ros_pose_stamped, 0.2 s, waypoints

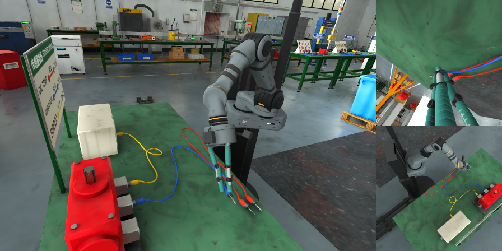R 611 -158 70, 53 20 -83, -77 -32 -56, 17. Base. Camera 1120 -276 539, -89 -3 -45, -6 100 6
pose: {position: {x: 0.6114, y: -0.1576, z: 0.0697}, orientation: {x: -0.793, y: 0.534, z: -0.171, w: 0.238}}
gripper: {position: 0.0173}
base: {forward: 0.0000, left: 0.0000, turn_left: 0.000}

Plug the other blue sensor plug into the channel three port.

pose: {position: {x: 0.5701, y: -0.2018, z: 0.0787}, orientation: {x: -0.743, y: 0.602, z: -0.187, w: 0.223}}
gripper: {position: 0.0000}
